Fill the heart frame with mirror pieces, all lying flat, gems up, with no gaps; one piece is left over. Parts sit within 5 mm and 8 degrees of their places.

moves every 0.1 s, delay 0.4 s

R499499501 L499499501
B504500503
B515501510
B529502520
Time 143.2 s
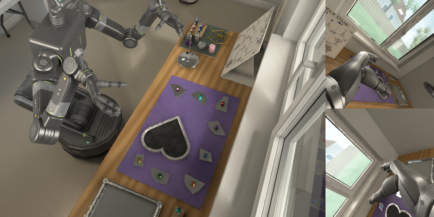C555 R459686395597519488488497401096t515488623i521606624m504606625r487607622l472604602e377731383 L504712519478505403403505522096t515512623i521394624m504394625r487393622l472396602e446776578

B541503528
B549503534
B552504535
B549504534
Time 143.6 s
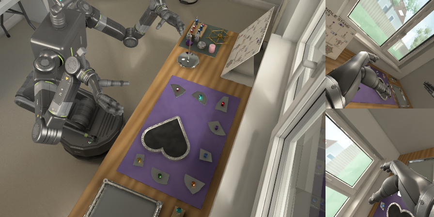C555 R463685396598518490490497401096t515488623i521606624m504606625r487607622l472604602e381731383 L507711521480506402402506520096t515512623i521394624m504394625r487393622l472396602e448776579

R496496502 B541503529
B529502521
B515501510
hold
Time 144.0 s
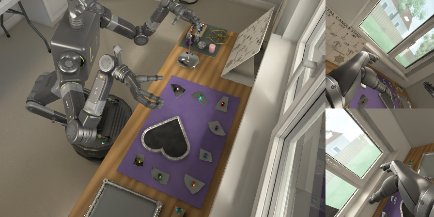C555 R499687405598519500500497400096t515488623i521606624m504606625r487607622l472604602e414731384 L529712533490506401401505510096t515512623i521394624m504394625r487393622l472396602e462776585

hold
hold
hold
hold
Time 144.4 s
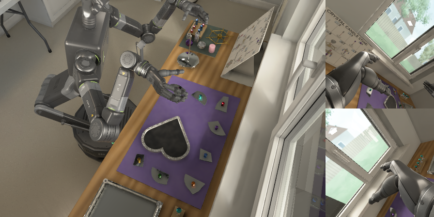C555 R516686411598519505505497400096t515488623i521606624m504606625r487607622l472604602e436731386 L539712541495505400400505505096t515512623i521394624m504394625r487393622l472396602e471776590

hold
hold
hold
hold
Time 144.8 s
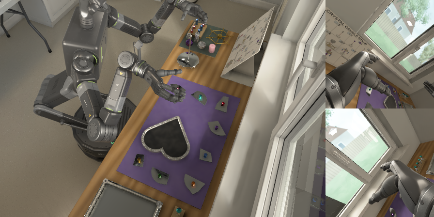C555 R514686411598519505505497400096t515488623i521606624m504606625r487607622l472604602e435731386 L538712541495506400400505505096t515512623i521394624m504394625r487393622l472396602e471776589

hold
hold
Ri499500500m500491500r500498500 L499499501
Ri497500500m500470494r500475500l501490505
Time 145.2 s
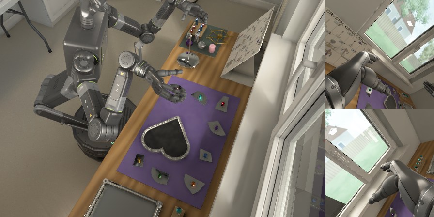C555 R514686411598519505505497400096t515488623i521606624m504606625r487607622l472604602e436731386 L538712541495505400400505505096t515512623i521394624m504394625r487393622l472396602e471776589

Ri495500500m501447474r501445484l504460505
Ri495500500m502449453r502441459l507438483
Rm502470457r502462446l506448457
Rr501487462l503476456
Rr501499484l500498473
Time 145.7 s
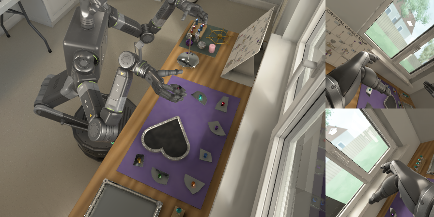C555 R514686411598519505505497400092t515488623i519606624m504585622r487591622l472598605e436731386 L538712541495505400400505505096t515512623i521394624m504394625r487393622l472396602e471776589

Rr501500496l500500493
Rl501500498
R500499502t500504501i500491502r500500499l501500498
R502503504500500501500t500509502i500485502
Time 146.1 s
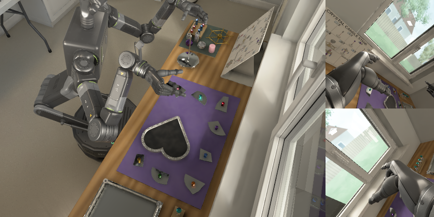C555 R514686411598519505505497400072t515488623i515605624m506544575r489540568l479538566e436731386 L538712541495505400400505505096t515512623i521394624m504394625r487393622l472396602e471776589

R506507507500500503500t500511501i500484501
R511514511500500505500t500513500i500488500
R517520515500500506500t500510500i500489500
R523528520499500508500t500511500i500495500
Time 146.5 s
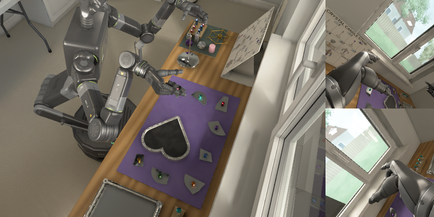C555 R515686411598519505505497400067t515490624i515600625m506543575r490540566l479539561e436731386 L538712541495505400400505505096t515512623i521394624m504394625r487393622l472396602e471776589

R528533524499500510500t500511500i500495500
R531537526500500511500t500505500i500494500m500500499e528509519
R531539527500500512500t500499500i500499500e527509521
R531539526500500512500t500502500i500499500e527510523
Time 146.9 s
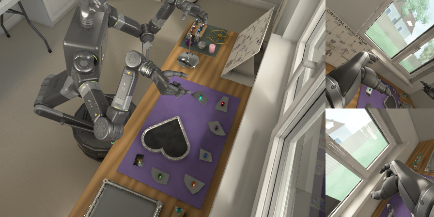C555 R521694416596527505505498400044t515505625i515583626m506543575r490540566l479539560e441733389 L538712541495505400400505505096t515512623i521394624m504394625r487393622l472396602e471776589

R532539527500500512500t500512499i501488498m500500499r500500499l500500499e527510525
R532539527500500512500t500499500i500500499m500501500e526510526
R532539527499500511500t499500500i500503500m500500501r500500501l500501500e525509528
R533540526499500511500m500500501r500500501l500500501e524509530
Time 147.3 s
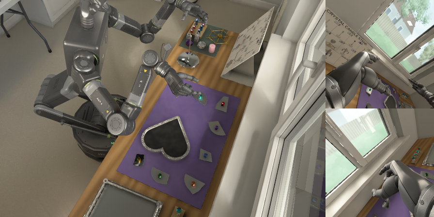C555 R534711427590543505506498400036t515511625i515579626m506543574r490540566l479539560e453737397 L538712541495505400400505505096t515512623i521394624m504394625r487393622l472396602e471776589

R533539526500500512500e523507532
R532539526500500512500e522506534
R532539527500500512500t501500500e521505536
R532540527500500512500e521503539
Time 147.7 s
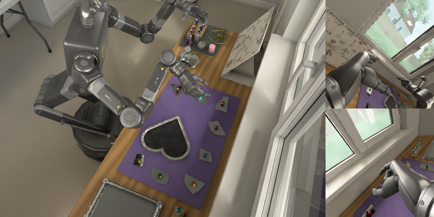C555 R548730438582558504506498400032t515514625i515578625m506544574r490540566l479539559e464742408 L538712541495505400400505505096t515512623i521394624m504394625r487393622l472396602e471776589

R532539526500500511500e519501540
R530539524500500510500e517500542
R528539522500500510500e515499543
R523537518500500508500e512499540
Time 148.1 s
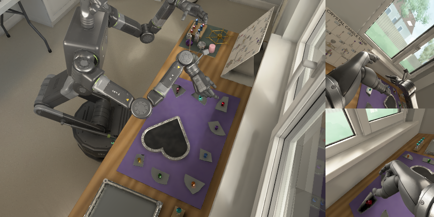C555 R562748449570572504506499400032t515514625i515579625m506544574r490540566l479539560e473745422 L538712541495505400400505505096t515512623i521394624m504394625r487393622l472396602e471776589

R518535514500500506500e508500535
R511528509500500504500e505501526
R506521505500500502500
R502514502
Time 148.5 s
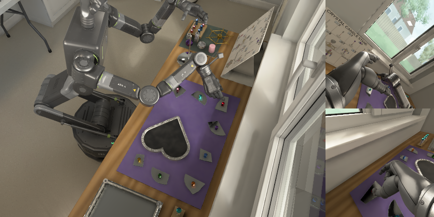C555 R575766459557582503506500400032t515514625i515579625m506544574r490540566l479539560e480745439 L538712541495505400400505505096t515512623i521394624m504394625r487393622l472396602e471776589

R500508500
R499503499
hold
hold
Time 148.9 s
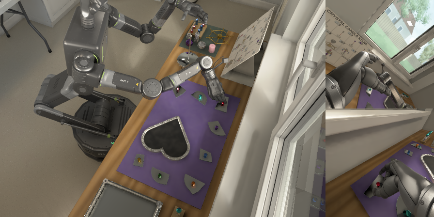C555 R580778463553585503505500400032t515514625i515579625m506544574r490540566l479539560e482745451 L538712541495505400400505505096t515512623i521394624m504394625r487393622l472396602e471776589

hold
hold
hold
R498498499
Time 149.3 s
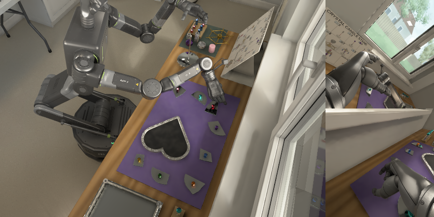C555 R580779463553585503506500400032t515514625i515579625m506544574r490540566l479539560e482746451 L538712541495505400400505505096t515512623i521394624m504394625r487393622l472396602e471776589

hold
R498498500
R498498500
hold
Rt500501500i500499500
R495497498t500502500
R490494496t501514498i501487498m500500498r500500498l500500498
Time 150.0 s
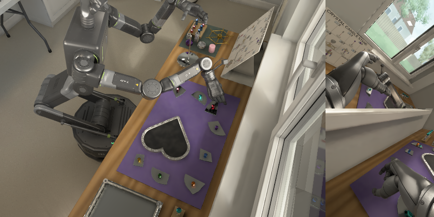C555 R579779463553585503506500400032t515514625i515579625m506544574r490540566l479539560e482746451 L538712541495505400400505505096t515512623i521394624m504394625r487393622l472396602e471776589

R478495491500501501500t500503500i500497500m500500499r499500500l500500499
R466499487500502501500t500509499i500491499r500500499
R466504487t499497501i499503501m500500501r500500501l500500501
R477508491500501501500
R488508495
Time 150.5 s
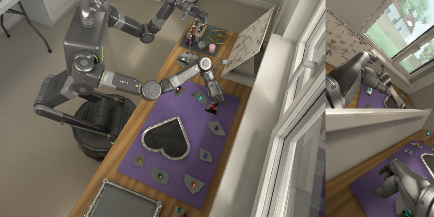C555 R578778462553585503505500400027t516518624i516576625m506544574r490540566l479539560e482747448 L538712541495505400400505505096t515512623i521394624m504394625r487393622l472396602e471776589

R496506498
R499503500
hold
hold
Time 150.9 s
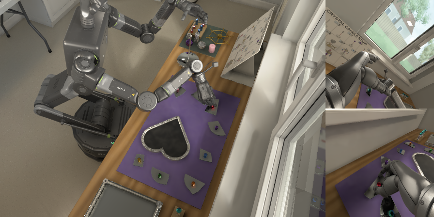C555 R566779458552585502504500400022t515521624i515573625m506544574r490540566l478539560e477754437 L538712541495505400400505505096t515512623i521394624m504394625r487393622l472396602e471776589

hold
R499505499t500506500i500496500
R499511499t500507500i500495500e499502499
R500512499i500495500
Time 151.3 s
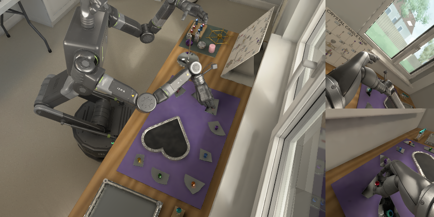C555 R565782457552586501503500400024t515520625i515574625m506544574r490540566l478539560e476755437 L538712541495505400400505505096t515512623i521394624m504394625r487393622l472396602e471776589

R500508499t500505500i500495500
R499506500t500505500i500495500
R499503500t500505500i500495500
Rt500505500i500495500
Rt499505500i500495500
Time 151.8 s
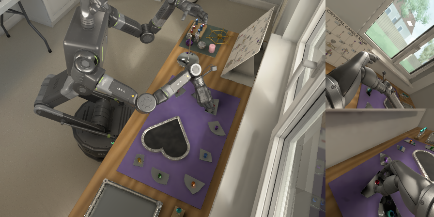C555 R565785457552586501503500400016t515526625i515570625m506544574r490540566l478539560e476756436 L538712541495505400400505505096t515512623i521394624m504394625r487393622l472396602e471776589

Rt499506500i500494500
Rt500500499i501494500
Rt499502499i500497500
R499497499t500509498i501494498m500500499r500500499l501500499
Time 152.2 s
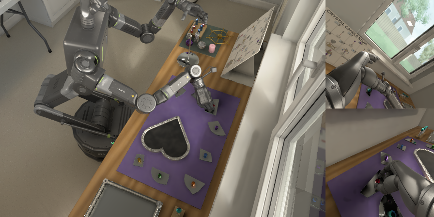C555 R565787457552586501503500400008t515531625i515564626m506544574r490540566l478539560e475756437 L538712541495505400400505505096t515512623i521394624m504394625r487393622l472396602e471776589

R499492500t501515496i502490496m500500497r500500497l501500497
R498485499500499500500t501514496
R496480498500496500500t501508498i501493498m500500497r500500497l501500497
R492477495501492500500t501507498m500500497r500500497l501500497
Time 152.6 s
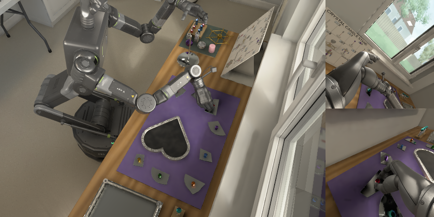C555 R565787457552586501503500400005t515532625i516560626m506544574r490540566l478539560e475756437 L538712541495505400400505505096t515512623i521394624m504394625r487393622l472396602e471776589

R489478493501489500500m500500497r500500497
R485480490500484500500m500500497r500500497l500501498
R482483488500479500500t501508498i501491497m500500497r500501498e479496459
R479484486500476500500t501509497i501490497m500500497r500501498l500501498e473495454
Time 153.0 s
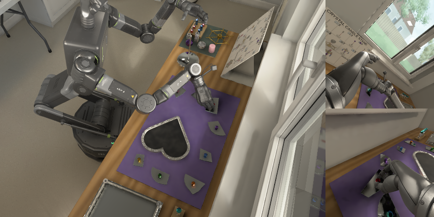C555 R565782457551586503506500400003t515535625i516560626m506544571r490540563l479539557e475755435 L538712541495505400400505505096t515512623i521394624m504394625r487393622l472396602e471776589

R477486485500475500500t502511496i502489496m500500497r500501498e470495456
R477492485500474500500t502513496i502488496m500500497l500501498e466496458
R478496486501474500500t502514496i502487495m500501498r499501498e464495462
R479498487501474500500t501515495i502485495m500501498e464493466
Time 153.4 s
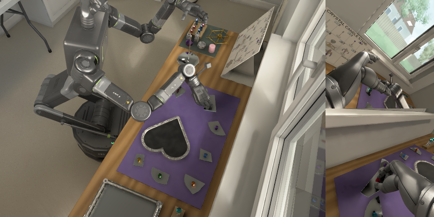C555 R559774453549586515528500404003t515534625i516560626m506544567r490540560l479540554e469754421 L538712541495505400400505505096t515512623i521394624m504394625r487393622l472396602e471776589

R479499487500475500500t502515495r500501499l500501499e464491469
R478499486500474500500r500501499
R478498487500474500500t502513496i502487496
R479498487500474500500t502514496i503486495r500501499
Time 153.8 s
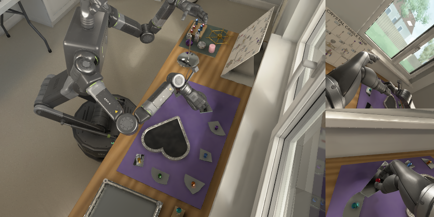C555 R549771448540586532562500421003t515534624i516560625m507544564r490541558l479541552e455751403 L538712541495505400400505505096t515512623i521394624m504394625r487393622l472396602e471776589

R479499487500474500500t502515495r500501499
R479499487500475500500i502485494
R479498488500475500500
R479499488500474500500t501511497i501490497
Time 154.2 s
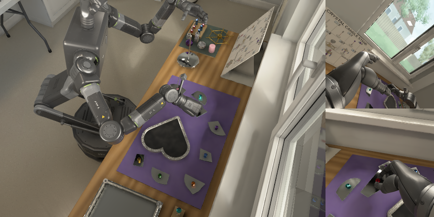C555 R540771442526586545587500450003t515535624i516560626m507545563r490542556l478542551e440747391 L538712541495505400400505505096t515512623i521394624m504394625r487393622l472396602e471776589

R479499488501473500500t501509497i501491497
R479498489501473500500t501508498i501493498
R478498490500473500500t501507498m500500501r500500501l500499501
R478500491500474500500
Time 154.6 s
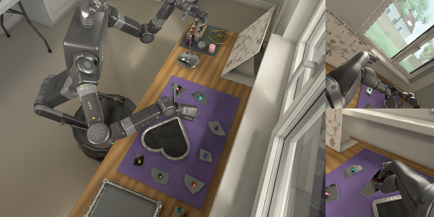C555 R530771437508586551599500485003t516535625i516560625m507545563r490543556l478542551e430742385 L538712541495505400400505505096t515512623i521394624m504394625r487393622l472396602e471776589

R479504491500474500500m500499502
R480509491500475500500r500500501l501500501
R482513492500477500500t501508498
R484514493500481500500t501507498
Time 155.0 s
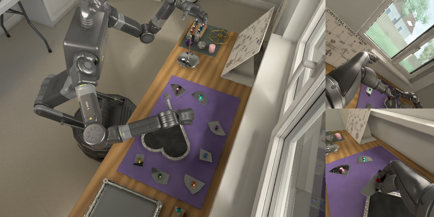C555 R521771431488585550597500523004t515534625i516560626m507545563r490543556l478542551e428742385 L538712541495505400400505505096t515512623i521394624m504394625r487393622l472396602e471776589

R488513495500486500500
R491511497499491500500
R495510499499494500500
R497508500e502500501
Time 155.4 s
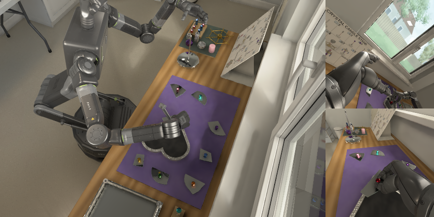C555 R512775427471585543583500556003t516534625i516560626m507544565r490543557l479541552e431744386 L538712541495505400400505505096t515512623i521394624m504394625r487393622l472396602e471776589

R499507501
hold
R499500501
hold
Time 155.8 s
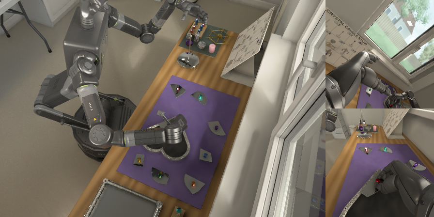C555 R508780425465585538573500568003t516534625i516560626m507544565r490543557l479541552e432747388 L538712541495505400400505505096t515512623i521394624m504394625r487393622l472396602e471776589

hold
hold
hold
R500498502
hold
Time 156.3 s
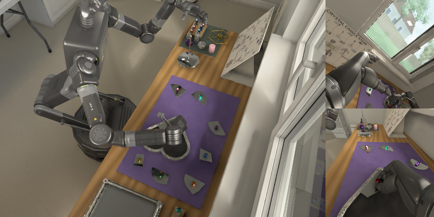C555 R508783425464585538573500569003t516534625i516560626m507544565r490543557l479541552e432746387 L538712541495505400400505505096t515512623i521394624m504394625r487393622l472396602e471776589

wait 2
R500499500
R500501499
R500503500
R499504501
R500503503
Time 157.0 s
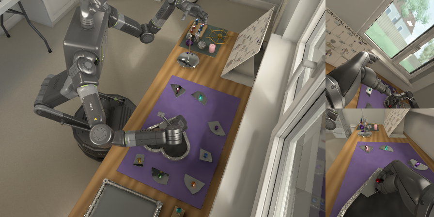C555 R508783425464585538573500569003t516534625i516560626m507544565r490543557l479541552e432747388 L538712541495505400400505505096t515512623i521394624m504394625r487393622l472396602e471776589

R501501505
R501500504
R500500502
hold
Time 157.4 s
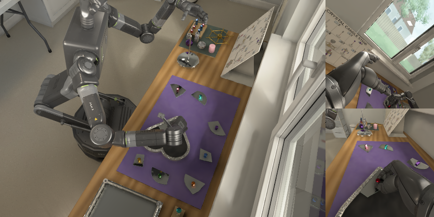C555 R508784425464585538573500569003t516534625i516560626m507544565r490543557l479541552e433747388 L538712541495505400400505505096t515512623i521394624m504394625r487393622l472396602e471776589

hold
hold
R499496501
R499492501
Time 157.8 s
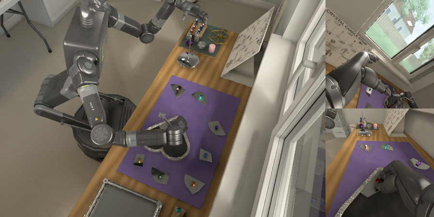C555 R509785426464585538573500569003t516534625i516560625m507544565r490543557l479541552e433748388 L538712541495505400400505505096t515512623i521394624m504394625r487393622l472396602e471776589

R499490501
R499491501
R499494501
hold
hold
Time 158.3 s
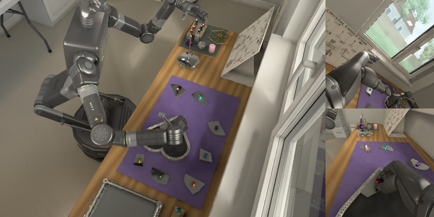C555 R509784426464586538573500569003t516534625i516560625m507544565r490543557l479541552e433747388 L538712541495505400400505505096t515512623i521394624m504394625r487393622l472396602e471776589

hold
R498498498498500498500
R498498495
R498500496499499498500
R499502499
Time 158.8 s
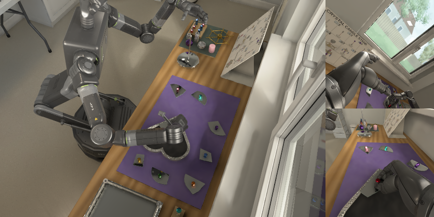C555 R509782426464585538573500569003t516534625i516560625m507544565r490543557l479541552e433747388 L538712541495505400400505505096t515512623i521394624m504394625r487393622l472396602e471776589

R499503501499500500500
R500504502
R500503504
R501501505
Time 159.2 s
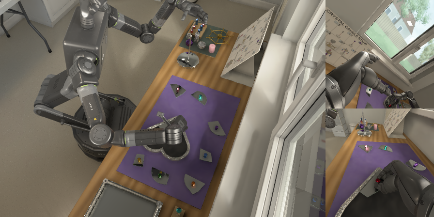C555 R509782424466587536572499569003t516534625i516560625m507544565r490543557l479541552e432746387 L538712541495505400400505505096t515512623i521394624m504394625r487393622l472396602e471776589

R500500504
R499500502
hold
hold
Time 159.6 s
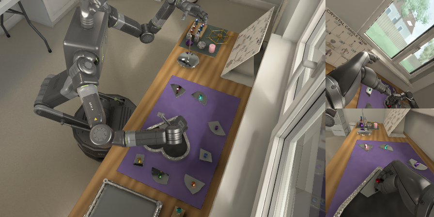C555 R509784425466587535572500569003t516534625i516560625m507544565r490543557l479541552e433747388 L538712541495505400400505505096t515512623i521394624m504394625r487393622l472396602e471776589

hold
R500499501t500504499i500496499
R500500501t499500500i500499500
R499499501t500499500i500501500
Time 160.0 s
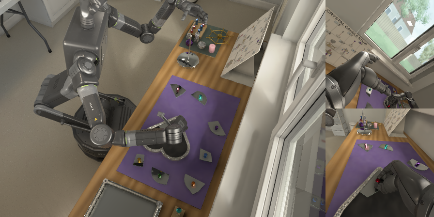C555 R509785425466587535572500569004t516534625i516560625m507544565r490543557l479541552e433747388 L538712541495505400400505505096t515512623i521394624m504394625r487393622l472396602e471776589

R499496501t500499500i500502500
R499491501t500498500i500503500
R499485501t500497500
R499481503499501499500t500492500i499508500m500499503r500498502l500499502
R500478507498502497500t500488500i500511500m500498504r500498504l500498503
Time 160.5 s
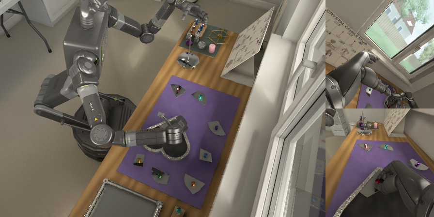C555 R509785425466587535572500569005t515532625i515561626m507544565r490543557l479541552e433747388 L538712541495505400400505505096t515512623i521394624m504394625r487393622l472396602e471776589

R501478515495503495500m500500507r500499503l501498503
R502480524492504493500i500505500r500500502l501498503
R502487533489506491500m500501505r500500502l501499503
R503493541486508489500t500500499l500500502e500492498
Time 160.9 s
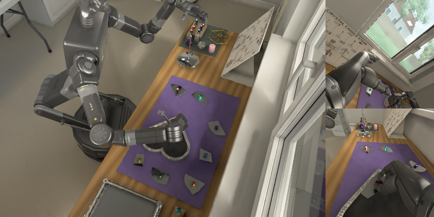C555 R509780426467587535573500569011t515528625i515565626m507544565r490542558l479541553e433746387 L538712541495505400400505505096t515512623i521394624m504394625r487393622l472396602e471776589

R503497548483509488500r500500502
R504497551482509487500r500500502l500500501
R505498552482509487500l500500501
R505499552481510488500r500500502l500500501
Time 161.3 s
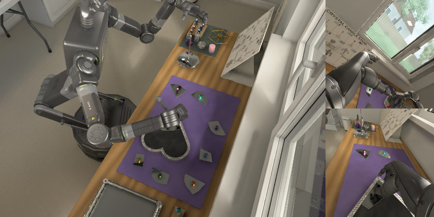C555 R511773435477594527577500564025t515519625i515574626m507544573r490541562l479538557e431743386 L538712541495505400400505505096t515512623i521394624m504394625r487393622l472396602e471776589

R506499553480510488500l500501501
R507499551480510489500
R506499549480510490500
R506501545482509491500
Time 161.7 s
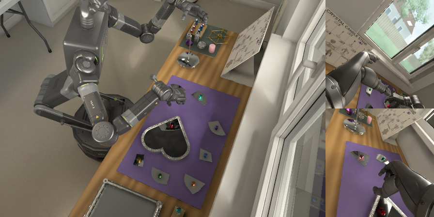C555 R513773454497600503585501553025t515519624i515574626m507544574r490541564l479538558e438743389 L538712541495505400400505505096t515512623i521394624m504394625r487393622l472396602e471776589

R505506537485507493500
R503512529488506495500
R501515518492504497500
R500514509495502498500e507503514
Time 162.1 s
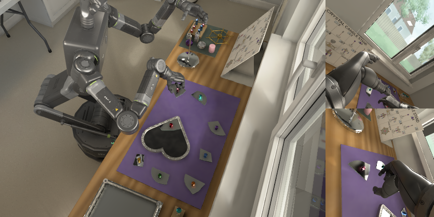C555 R516773475510596474591501540025t515519624i515574626m507544574r490541565l479539559e461747407 L538712541495505400400505505096t515512623i521394624m504394625r487393622l472396602e471776589

R500512503
R500509501
R499505500
hold
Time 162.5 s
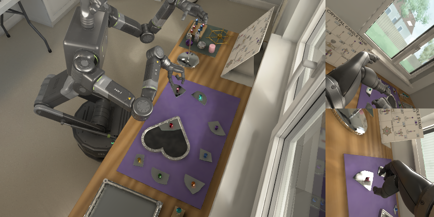C555 R518777487515589456595500532025t515519624i515574626m507544574r490541565l479539559e473749425 L538712541495505400400505505096t515512623i521394624m504394625r487393622l472396602e471776589

hold
hold
hold
R499499499
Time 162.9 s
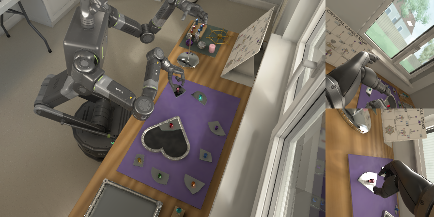C555 R519781488515588454595500531025t515519624i515574626m507544574r490541565l479539559e473750426 L538712541495505400400505505096t515512623i521394624m504394625r487393622l472396602e471776589

R499499498
hold
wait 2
R500505500t500504501i500494500
R500511499
